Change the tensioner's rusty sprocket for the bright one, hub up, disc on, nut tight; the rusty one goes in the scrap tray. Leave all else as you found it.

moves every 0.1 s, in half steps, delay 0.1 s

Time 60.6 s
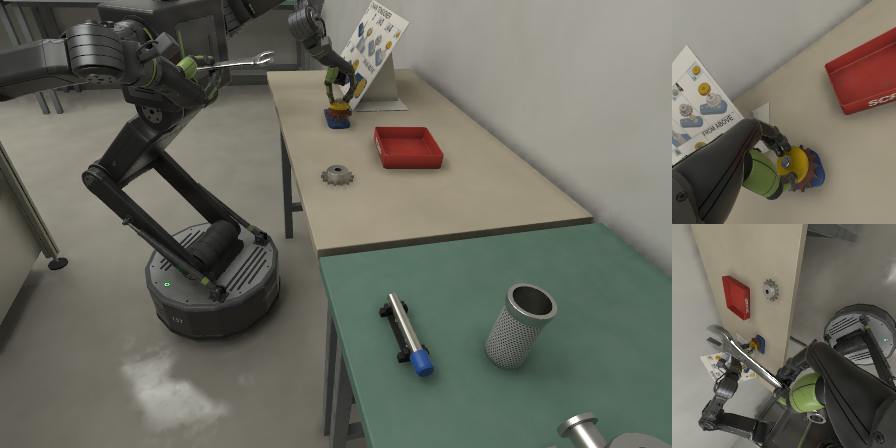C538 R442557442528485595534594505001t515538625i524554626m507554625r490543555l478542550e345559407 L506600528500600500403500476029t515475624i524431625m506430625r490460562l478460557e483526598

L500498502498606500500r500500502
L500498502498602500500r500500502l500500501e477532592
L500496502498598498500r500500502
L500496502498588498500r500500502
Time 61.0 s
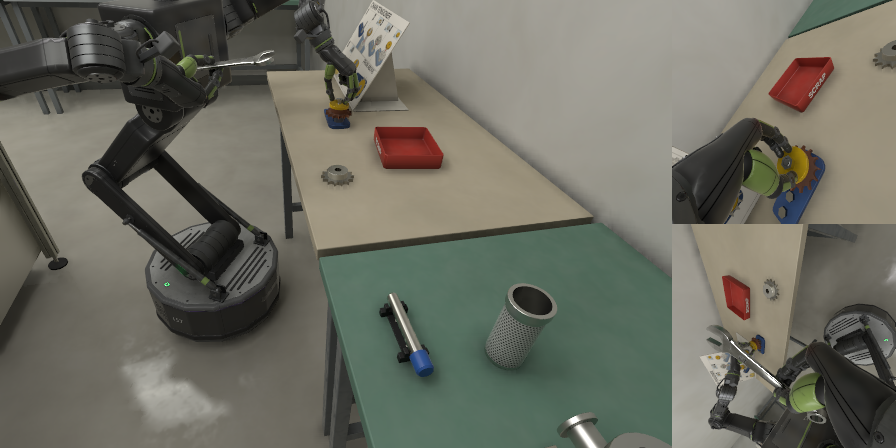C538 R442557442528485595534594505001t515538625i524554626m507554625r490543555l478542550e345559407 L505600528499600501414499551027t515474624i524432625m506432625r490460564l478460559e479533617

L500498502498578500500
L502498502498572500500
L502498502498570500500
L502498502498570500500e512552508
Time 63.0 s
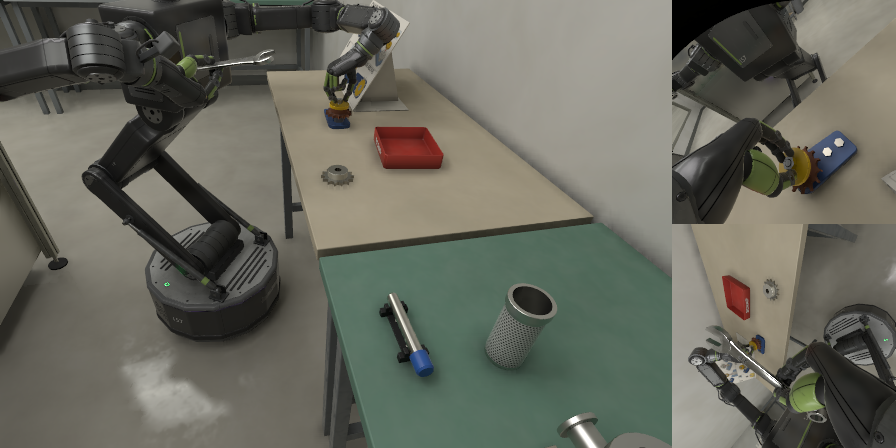C538 R442557442528485595534594505001t515538625i524554626m507554625r490543555l478542550e345560407 L505600528500600500599500513016t515472624i524440626m506442626r490460566l478460559e493557590

L500498504502454500500t500490498i498508498m500503497r500500497l501500498
L500498504502416500500
L502498504500398500500t501490498m500505498r500500497l501499497e477498596
L502496504500394500500t502490497i499507497m499506497r500500497
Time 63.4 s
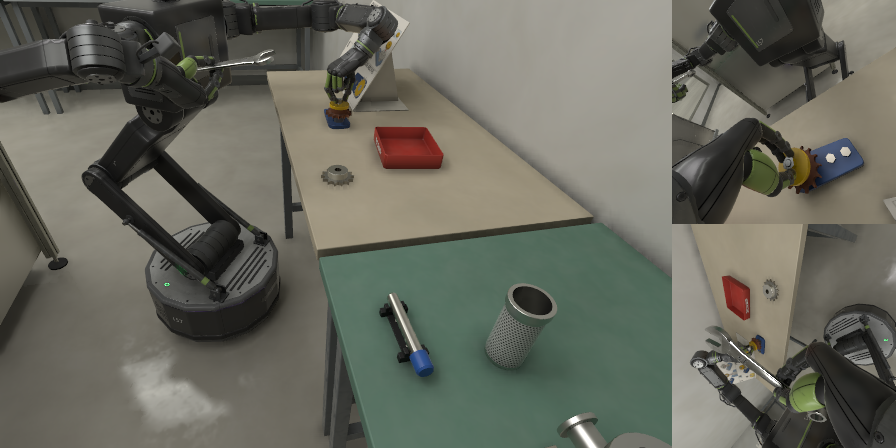C538 R442557442528485595534594505001t515538625i524554626m507554625r490543555l478542550e345560407 L505600528500600501586500551014t514470624i524442626m507441625r490460563l479460557e491558603

L500496504500394500500t502489497i499508497m499507497l500500498
L500498502500394500500m499508496r500500497l500500498e464484584
L500498504498400500500t502489497l500500498
L500498504498406498500r500499497l500499498e468464552
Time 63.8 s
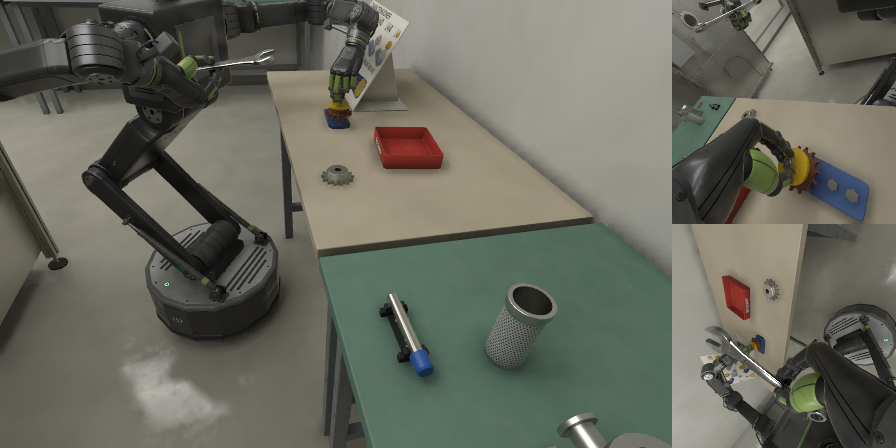C538 R442556442528485595534594505001t515538625i524554626m507554625r490543555l478542550e345559407 L505600528499600501525499597012t515469624i525443625m506441625r490460560l479460555e484555620

L500498504500412500500l500499498
L500498504500416500500
L500498504500418500500m500507497r500499498l500499498e490466504
L498498504500418500500e496460492
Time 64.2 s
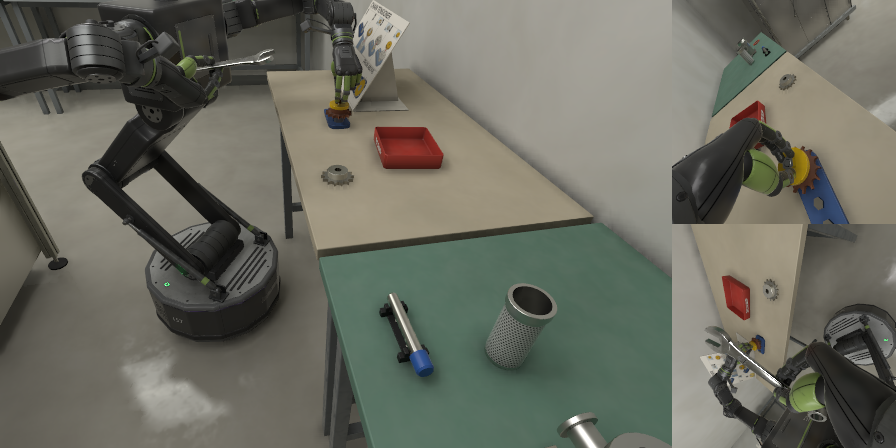C538 R442557442528485595534594505001t515538625i524554626m507554625r490543555l478542550e345559407 L506600528499600500463499593012t515469624i525443625m506441625r490459558l478459552e480547624

L498498504500418500500
L498500504500414500500t502489497r500498499
L498500502502406500500e524468438
L498500502502400500500
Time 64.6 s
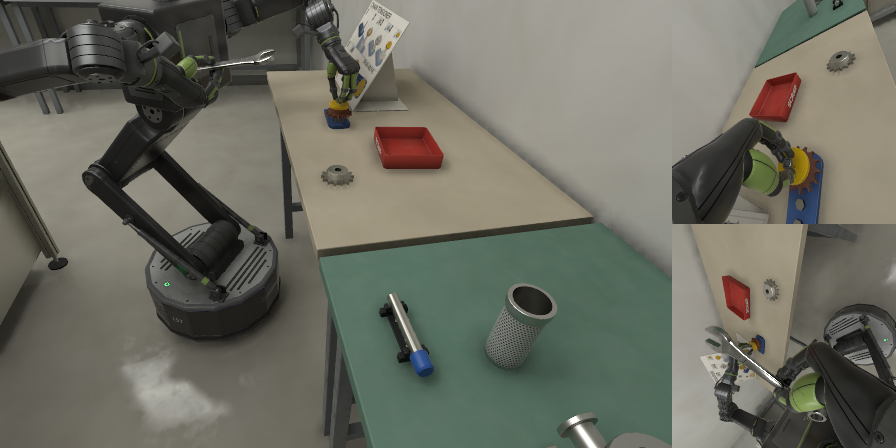C538 R442557442528485595534594505001t515538625i524554626m507554625r490543555l478542550e345559407 L506600528499600499415499553012t515469624i525443625m506441625r490458556l478458551e483541617

L498500502502398500500e527464404
L496500502502396500500
L496500502504396500500
L496500502504394502500e513480396
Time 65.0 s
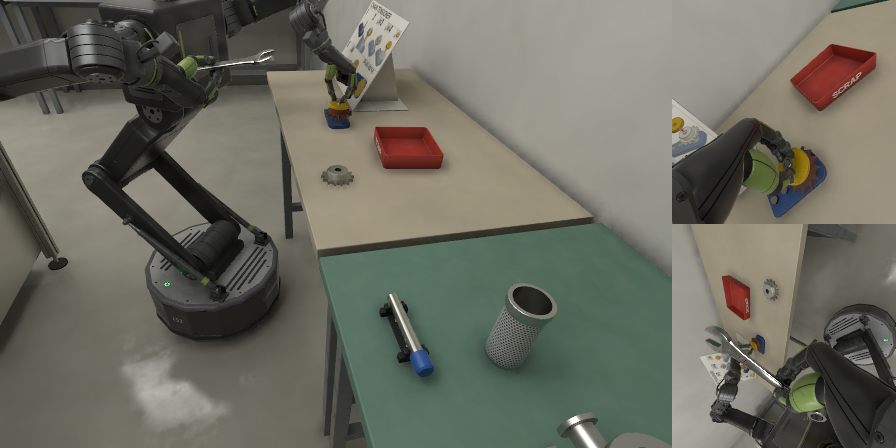C538 R442557442528485595534594505001t515538625i524554626m507554625r490543555l478542550e345559407 L506599528500600498402500481012t515469624i525443625m506441625r490457556l478458551e488535597

L494500502502396502500e495456398
L494500502502420502500t501494499i499503499m500504499e488460422
L496500500502464500500t500501500i500501500m500501500
L496500500502500500500t500503500i500498500m500498500
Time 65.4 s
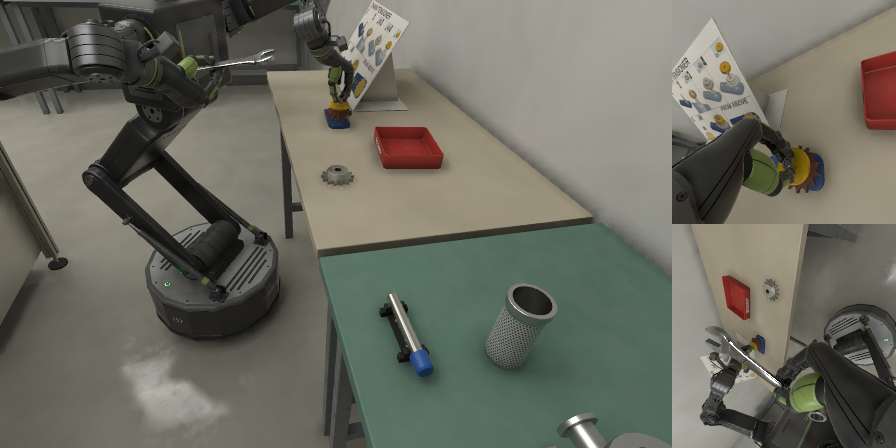C538 R442557442528485595534594505001t515538625i524554626m507554625r490543555l478542550e345559407 L506599528500600499433500426013t515469624i525442626m506440626r490457556l478458551e486529582

L496500502500522502500t500505500i500496500m500496500
L496500502500548502500t500507500i500489500m500493499r500501502l500501501
Rt503512496 L498498502500578500500t500503500i499490499m500493499r500503503l501502505e494494558
L500498504500598500500i499494500m500496500r500502506l500501503
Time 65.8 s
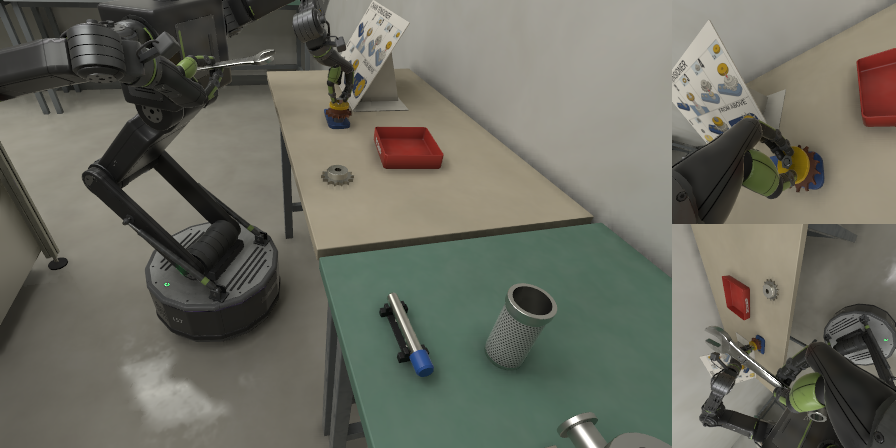C538 R442557442528485595534594505001t515538625i524554626m507554625r490543555l478542550e345559407 L506600528500600500417500445025t515475624i525435626m506434625r490458557l478459552e486528589

L500498506500604500500i499499500r500501504l501501505e485508596
L500498504498604498500l500501504
L498496502498604498500i500501500r500500502
L500496502498600500500l500501502e476532590
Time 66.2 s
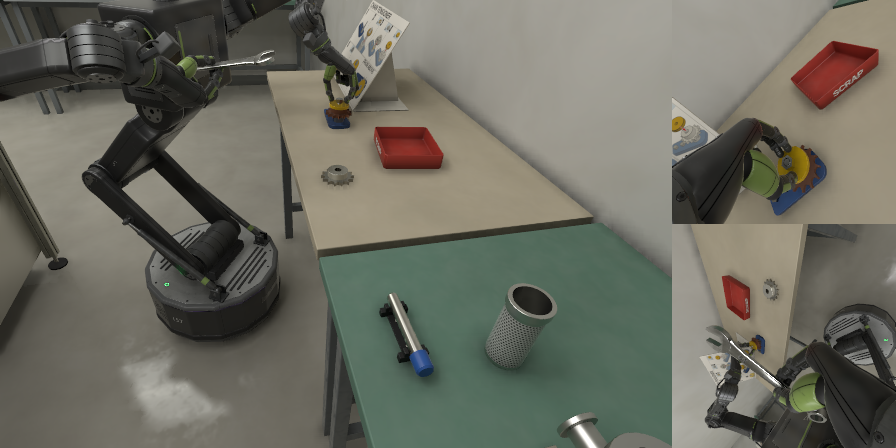C538 R442557442528485595534594505001t516538625i524554626m507554625r490543555l478542550e345559407 L506600528500600500402500518028t515475624i524432626m506432625r490459562l478460558e483533610

L500498502498594500500r500500502e474520572
L500498502498588500500r500500502l501500501
L502496502498580500500
L502496502498576500500r500500502e494522524
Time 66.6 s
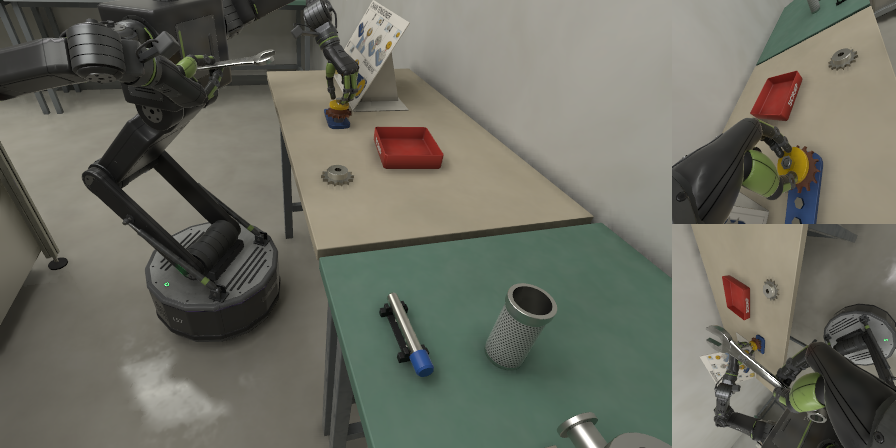C538 R442557442528485595534594505001t516538625i524554626m507554625r490543555l478542550e345559407 L505600528499600501435499576028t515475624i524432626m506432625r490460564l479461559e479538622

L502498502498574500500
L502498502498574500500e514556506
L502498502498576500500e522580498
L500500504498584500500e528578478
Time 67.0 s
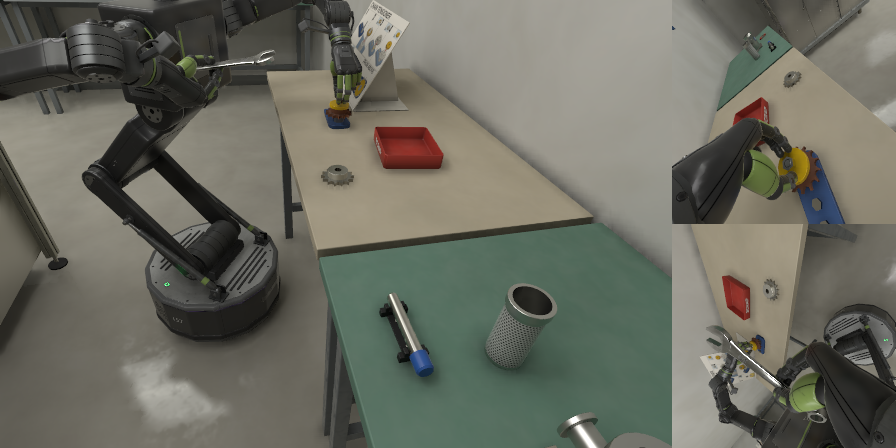C538 R442557442528485595534594505001t516538625i524554626m507554625r490543555l478542550e345559407 L505599528499600501484499599028t515475624i524432626m506432625r491460566l479461559e481548623

L500500504498596498500
L500498502498602498500
L498498500500606498500
L498500500500606500500
